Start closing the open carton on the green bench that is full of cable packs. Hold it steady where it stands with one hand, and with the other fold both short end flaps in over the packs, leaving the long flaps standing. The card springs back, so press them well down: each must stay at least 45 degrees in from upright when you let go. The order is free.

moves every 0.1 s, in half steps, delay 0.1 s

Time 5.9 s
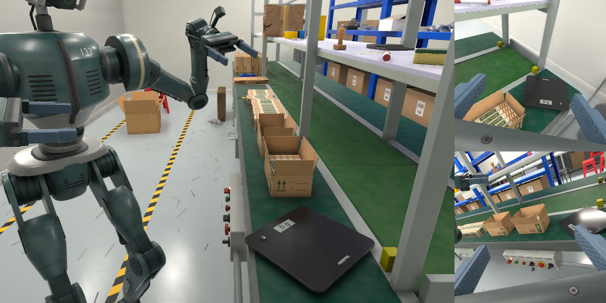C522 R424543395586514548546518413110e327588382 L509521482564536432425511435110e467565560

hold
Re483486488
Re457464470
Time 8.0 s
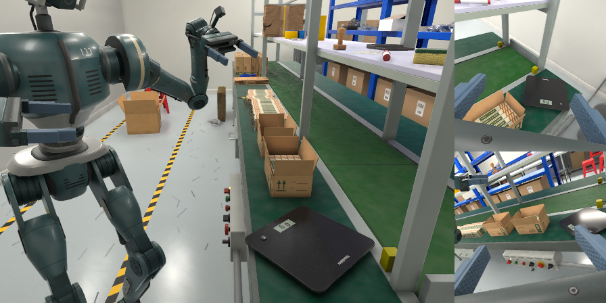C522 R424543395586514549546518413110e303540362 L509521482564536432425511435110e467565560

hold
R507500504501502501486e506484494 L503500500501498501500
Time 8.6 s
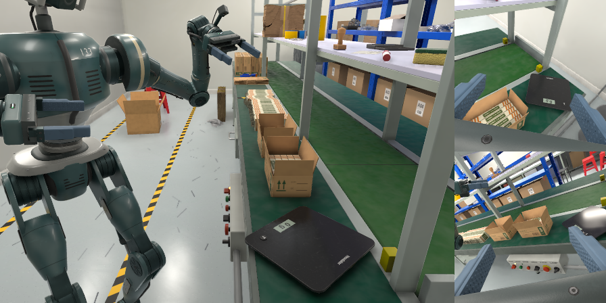C522 R432542399587513548544527414096e308535358 L513521483566540437429508430110e468562560

R592490558531506512500 L541498513505478517500
R591490557531506512500 L541498516505478517500
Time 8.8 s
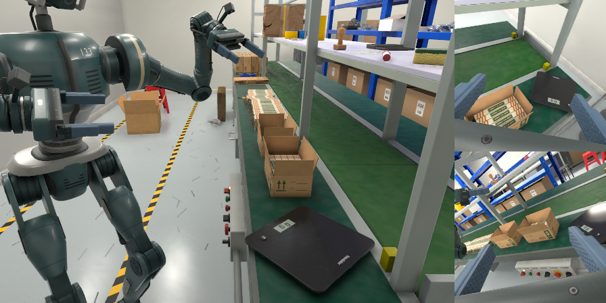C522 R441541405587511549541538417096e320533354 L517521485569545443434505425110e470557562

R591490554531504512500 L541498516504478518500
R591490554531504512500 L541498513504478518500
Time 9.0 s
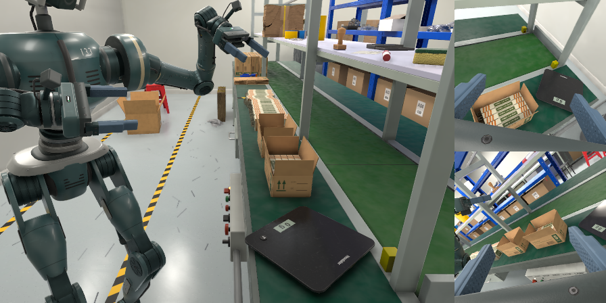C522 R451540411587509548538549422096e333526351 L521521487570550450440502420110e472551562

R592490555531504512500 L541498513505478517500
R594488557531506512500 L539498515505478517500
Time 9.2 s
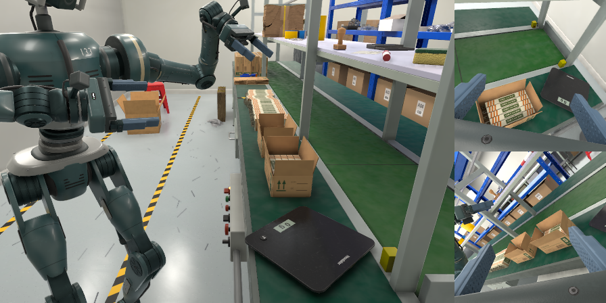C522 R461539417587508548535559427096e346522351 L526521488570556456447500415110e474545563

R592488555531506512500 L538498516505476517500
R591490557531504512500 L537498515505476517500
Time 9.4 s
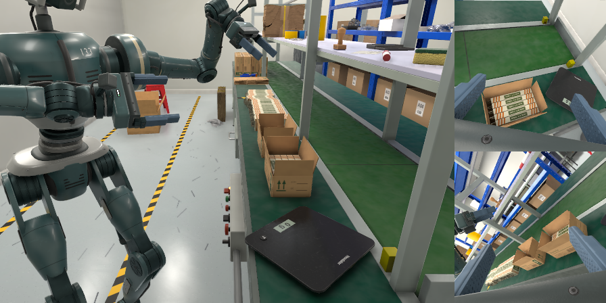C522 R471538423588507547531568434096e359519353 L530520490570562463455498411110e476539563

R591490557532504510500 L538498513505478517500
R591488557532506510500 L538498513505478517500
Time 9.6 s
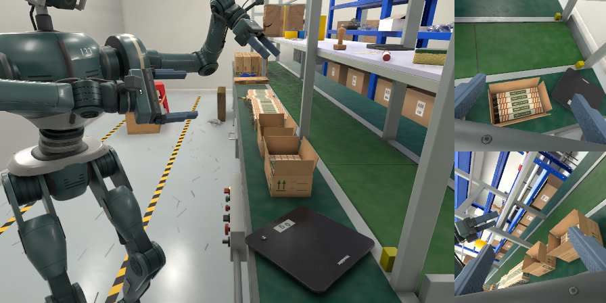C522 R480537429588505547527576441096e371519357 L534520491568567471463497407110e477532563

R592488555531506512500 L539498515505478517500
R592488555531504512500 L537496515504478516500
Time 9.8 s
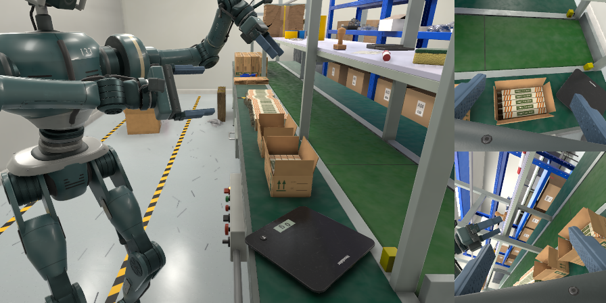C522 R490536435589504546522584450096e381520362 L538520493566572478471497404110e478525562

R592488555534504512500 L537496515504478516500
R591490557534504512500 L538496513505478517500
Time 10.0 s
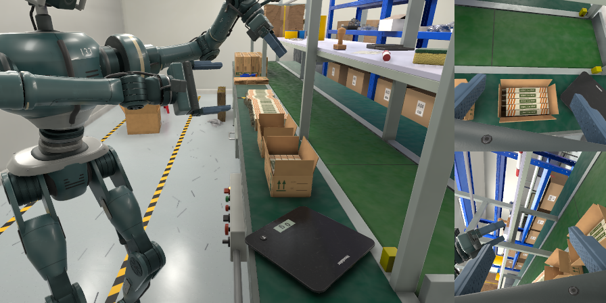C522 R500535441589503545518590459096e390521369 L542520495563576484479497402110e479518561

R591490557532506510500 L538498513504478518500
R587488552531506509500 L534498512505478517500
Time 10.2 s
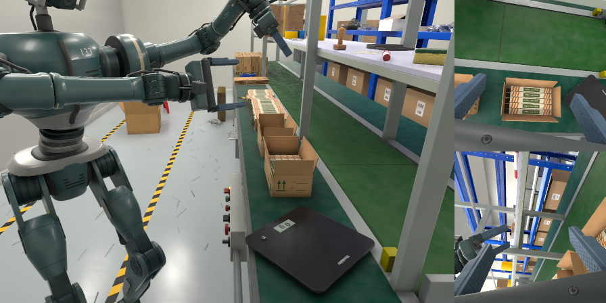C522 R510534448590502544513594470096e398524377 L547519496559581491488498401110e479512559

R571492542527504510500 L527498510504482513500
R549494528518502507500 L518496507503488509500
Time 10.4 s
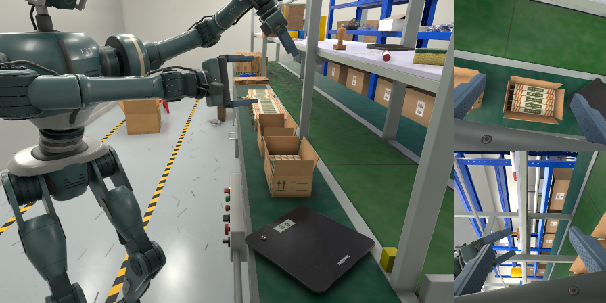C522 R517533452591500542510597477096e405527386 L550519497555584496494499400110e480505555

R525496512511502503500 L510498504
hold
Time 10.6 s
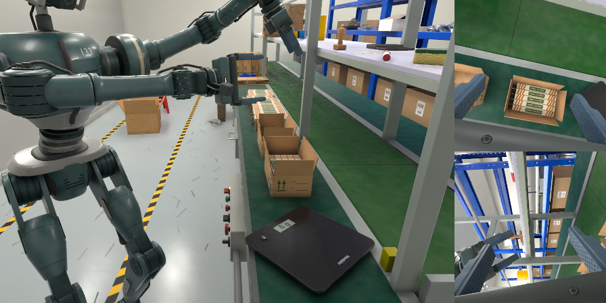C522 R523532456591500542507599485096e409527392 L552519498552586500500500400110e480502553

R501500499 L500500500500500500500
hold
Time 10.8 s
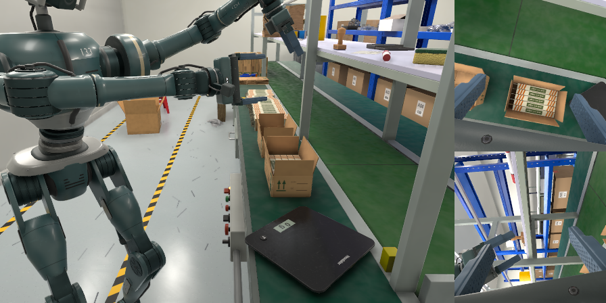C522 R523532456591500541507599486096e410528393 L552519498551586500500500400110e481501552

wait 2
R500506500 L499506499e503512500
R500516500e500510500 L499514499e503520500
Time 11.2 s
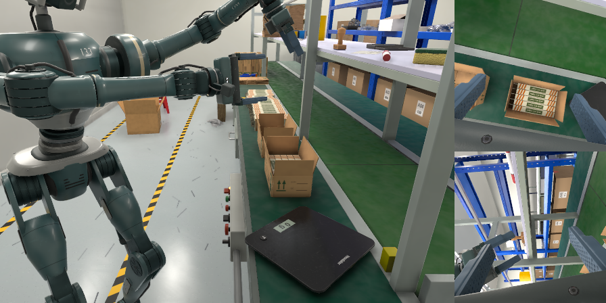C522 R523532456591500541507599486096e410528393 L552519498551586500500500400110e481501552

R500524500e500520500 L500526500e501528499
R500532500e499530499 L501532501e500534500
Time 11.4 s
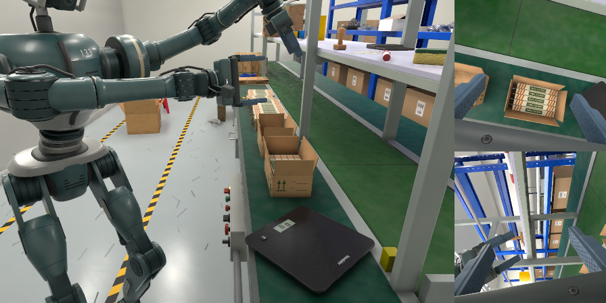C522 R523534456591500541507599486096e410530393 L552521498551586500500500400110e481504552

R500540500e499540499 L501540501e500540500
R500546500e500546500 L500546500e500544503
